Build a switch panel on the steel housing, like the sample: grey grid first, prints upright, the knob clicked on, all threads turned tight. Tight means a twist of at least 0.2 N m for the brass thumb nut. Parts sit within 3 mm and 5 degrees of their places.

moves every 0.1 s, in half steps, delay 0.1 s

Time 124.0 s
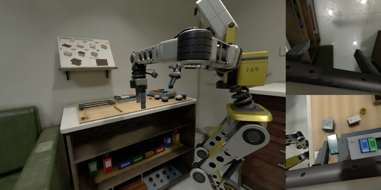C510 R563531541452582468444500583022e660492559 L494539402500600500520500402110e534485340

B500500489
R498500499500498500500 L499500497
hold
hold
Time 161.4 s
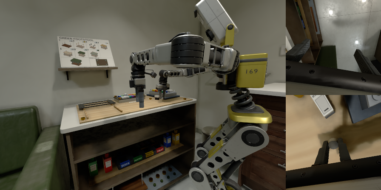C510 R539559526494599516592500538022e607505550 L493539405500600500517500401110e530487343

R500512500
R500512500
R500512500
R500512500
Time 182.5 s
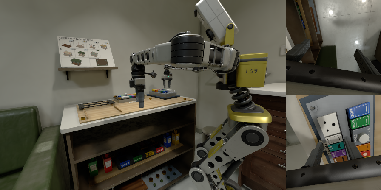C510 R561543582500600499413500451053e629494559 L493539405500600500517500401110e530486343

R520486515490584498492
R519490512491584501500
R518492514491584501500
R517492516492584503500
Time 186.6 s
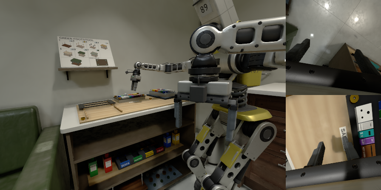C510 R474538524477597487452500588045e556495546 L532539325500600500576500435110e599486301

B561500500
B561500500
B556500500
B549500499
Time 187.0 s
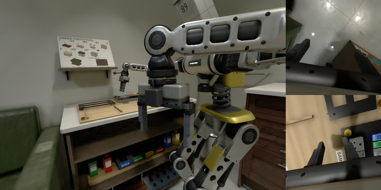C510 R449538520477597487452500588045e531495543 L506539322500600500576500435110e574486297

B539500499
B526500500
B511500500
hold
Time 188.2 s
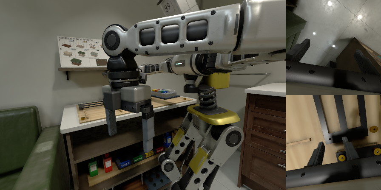C510 R429539519477597487452500588045e512495539 L488539319500600500576500435110e556486294

R459544511
R464544509500498500500
R468540509
R473538508
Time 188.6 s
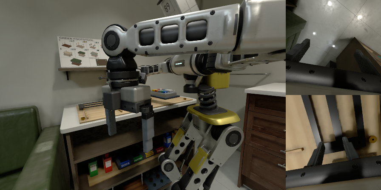C510 R420548521478597487452501588045e504498533 L488539319500600500576500435110e556486294

R481530505
R488522502
R496510500
hold
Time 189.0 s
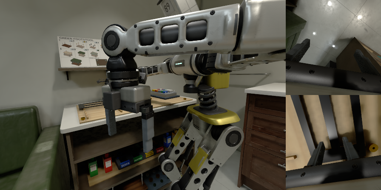C510 R416555522478597487451501587045e500501528 L488539319500600500576500435110e556486294

hold
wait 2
R500508500
R500516500
R500520500
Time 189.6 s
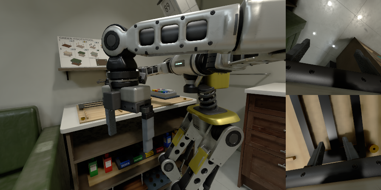C510 R416556522478597487451500587045e500501528 L488539319500600500576500435110e556486294

R500522500
R500518500
R498512499
hold
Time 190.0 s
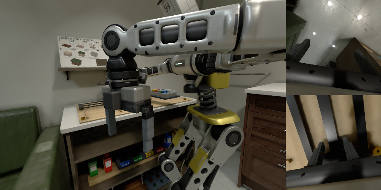C510 R416560522478597487451500587045e500503527 L488539319500600500576500435110e556486294

R500502500
R500500500502500501460
R500500500502500501460
R500500500500500500460
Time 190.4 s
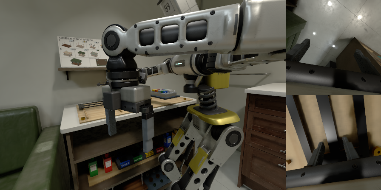C510 R415561522477597488451500587045e500503527 L488539319500600500576500435110e556486294

R502500501500500500490
R500500500500500500490
R500500500500500500490
hold
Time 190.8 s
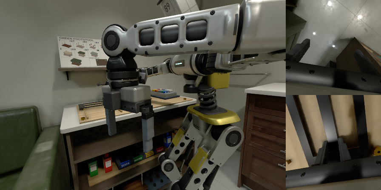C510 R416561522477597488451500587024e500503527 L488539319500600500576500435110e556486294

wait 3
R502484494
R502466484
R506454453
R512454423
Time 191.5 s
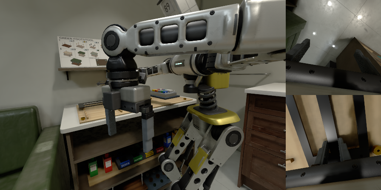C510 R416558520478597488451500587024e500502528 L488539319500600500576500435110e556486294

R518462404497498501500
R519470395
R520476394500498500500
R519478391500498500500
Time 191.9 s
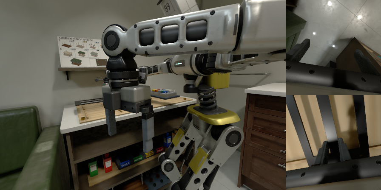C510 R419550501477597487451500587024e501500529 L488539319500600500576500435110e556486294

R519480391
R518480393498498499500
R518478393
R519478391499496502500
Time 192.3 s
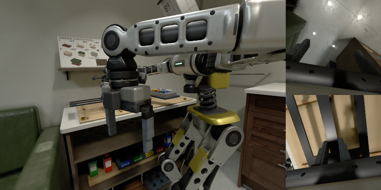C510 R423545478478597488450500587024e496499524 L488539319500600500576500435110e556486294

R521478392499496502500e467490454
R520478394e466490447
R518478393e466490441
R518478393497498501500
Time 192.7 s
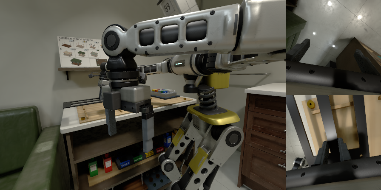C510 R428541455478597487449500586024e489498513 L488539319500600500576500435110e556486294

R518478393
R518480393
R517486395500498500500
R519496402
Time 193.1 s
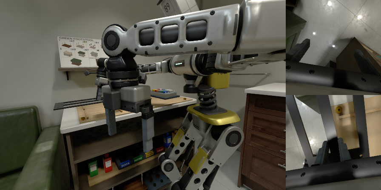C510 R432536431478597486448500585024e482496498 L488539319500600500576500435110e556486294

R514510428499498502500
R507518457
R502514484
hold
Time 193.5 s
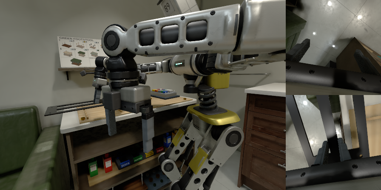C510 R434538415478597487447500585024e480496486 L488539319500600500576500435110e556486294

hold
hold
B499500498
B499500494
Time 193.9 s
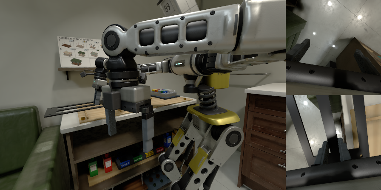C510 R435538415478597486447500585024e480496486 L488539319500600500576500435110e556486294

B500500487
B500500480
B500500473
L499500502 B500500466
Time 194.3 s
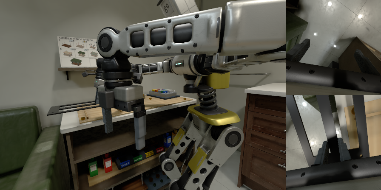C510 R435539421477597487451500587024e482496489 L484539323500600500573500431110e551486295

B500500460
R499500502 B500500454
B500500448
B500500443
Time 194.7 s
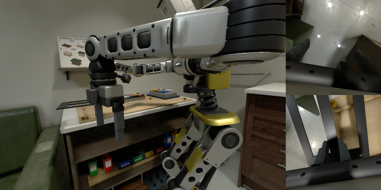C510 R435538439476597490462500593024e490496499 L471539336500600500563500423110e536486299

L499500502 B500500438
B500500433
R499498502 B500500429
B500500426
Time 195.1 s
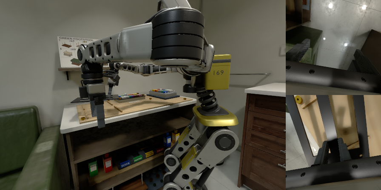C510 R441538466474597495481500598024e506496514 L456539357500600500547500412110e513486308

B500500423
B500500420
B500500418
B500500417
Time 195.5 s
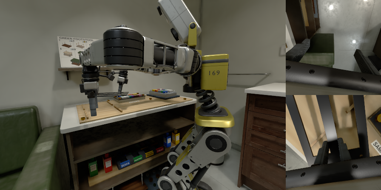C510 R454538496474597501504500600024e529496527 L444539387500600500525500403110e488486325

B500500416
L500498500 B500500415
B500500415
B500500417
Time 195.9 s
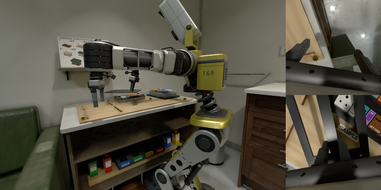C510 R476538524475597508530500596024e556496536 L439539421500600500500500400110e466486350

L500500500 B500500419
B500500420
B500500422
B500500426
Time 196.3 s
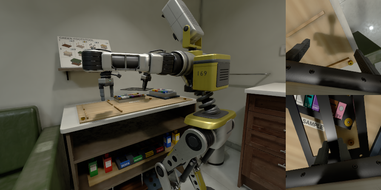C510 R504538545478597514552500585024e584496537 L442539455500600500475500403110e451486379

B500500430
B500500434
B500500438
B500500443
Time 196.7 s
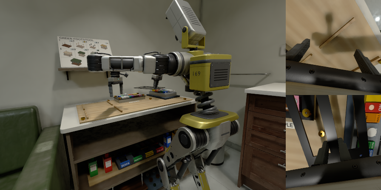C510 R531538557481597518569500573024e608496532 L451539482500600500456500410110e444486407

B500500449
L499500497 B500500455
R498500499 B500500461
B500500467
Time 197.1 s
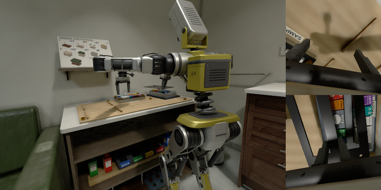C510 R549538562484597520578500563024e625496525 L460539497500600500444500417110e443486427

B500500474
R498498499 B500500481
B500500487
R498498499 L499500497
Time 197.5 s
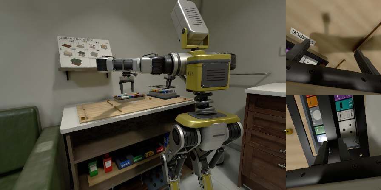C510 R561538563485597522583500556024e633496521 L467539507500600500437500422110e444486438

hold
hold
hold
hold
R496500509
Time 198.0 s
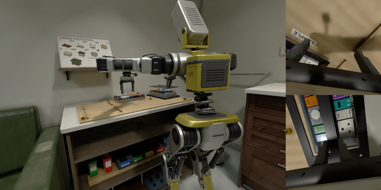C510 R561538563486597522583500555024e633496520 L467539507500600500437500423110e444486439

R492504520500502500500
R489516526
R491524527
R495524517
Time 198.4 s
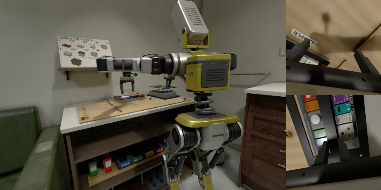C510 R560540567486597521584500555024e630497520 L467539507500600500437500423110e444486439

R498518506
R500510500502502501500
hold
hold
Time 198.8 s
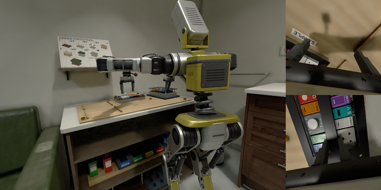C510 R559544569486597522584500554024e629498520 L467539507500600500437500423110e444486439

hold
R500500500
R499502502
R499508502
R499510502
R499508502
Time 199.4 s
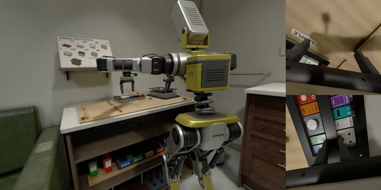C510 R559545569486597522584500554024e628499520 L467539507500600500437500423110e444486439

R500504500
R500502500500500500500
R500500500498500499500
R500500500496500498500
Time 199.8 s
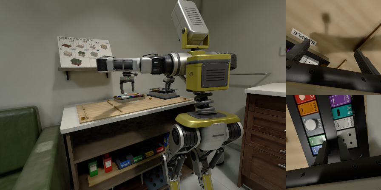C510 R559547570486597522584500554024e628499520 L467539507500600500437500423110e444486439

R500498500496500498500
R500498500496500498500
R500498500497500497500
R500500500497500497500
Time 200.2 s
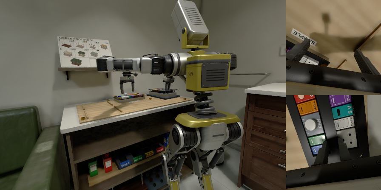C510 R559547569487597519584501554024e627499520 L467539507500600500437500423110e444486439

hold
R500500500498500499500
R500498500496500498500
hold
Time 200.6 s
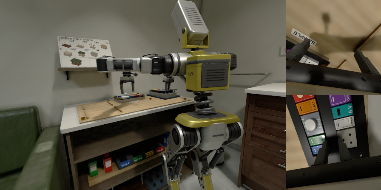C510 R559547569489598516584500554024e625499520 L467539507500600500437500423110e444486439

hold
hold
R500500500500500500512
hold
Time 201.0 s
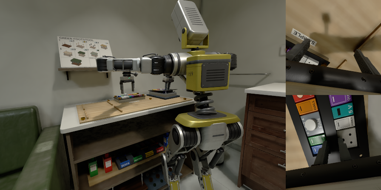C510 R559547569490598515584500554024e624498520 L467539507500600500437500423110e444486439

hold
hold
R500496500
R500488500
R504476495500490500500
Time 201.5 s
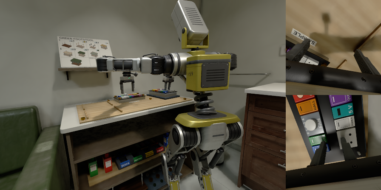C510 R559546569490598515584500554036e624498520 L467539507500600500437500423110e444486439

R514466482499468497500
R526466469497446497507
R534480460495430496500
R537494457495422496500
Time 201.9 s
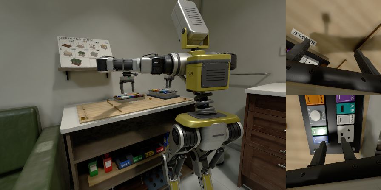C510 R562540566488599512570500571043e628496520 L467539507500600500437500423110e444486439

R538500455498420495500
R538502455499420493500
R541506454499420493500
R540512456499420493500
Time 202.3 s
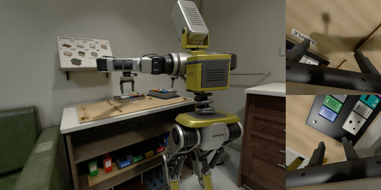C510 R570539556488599503519499598043e639496520 L467539507500600500437500423110e444486439

R540516456500418494500
R539518458500418494500
R541518458500420494500
R541518458502420494500
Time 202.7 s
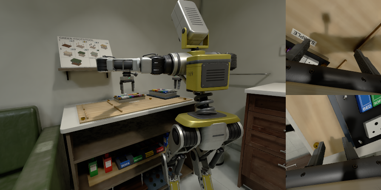C510 R579542547493600498459499591043e647497518 L467539507500600500437500423110e444486439

R541518458504420495500
R538522459504420495500
R536528461503422497500
R531534467505436498500
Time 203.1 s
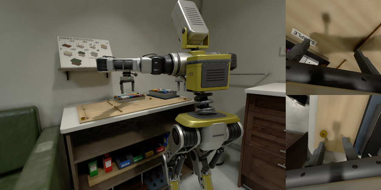C510 R588547538498600498415500552043e656499514 L467539507500600500437500423110e444486439

R522536479503458499500
R511530489500476500500
R504516495500490500500
hold
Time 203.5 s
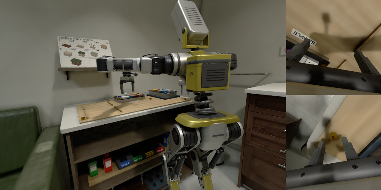C510 R593554533500600500402500519043e662501511 L467539507500600500437500423110e444486439

hold
R499500502
R499506502
R497518503
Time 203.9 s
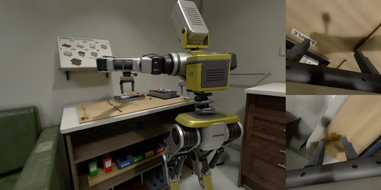C510 R593554533500600500402500519043e662502511 L467539507500600500437500423110e444486439

R497528501
R500532500
R500530500
R499522502
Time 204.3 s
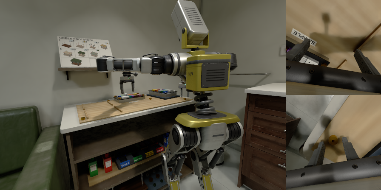C510 R592559533500600500402500519043e661504511 L467539507500600500437500423110e444486439

R500514500
hold
hold
R500500500500500500460
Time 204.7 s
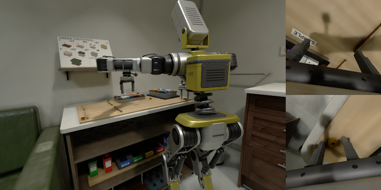C510 R592563533500600500402500519043e661505511 L467539507500600500437500423110e444486439

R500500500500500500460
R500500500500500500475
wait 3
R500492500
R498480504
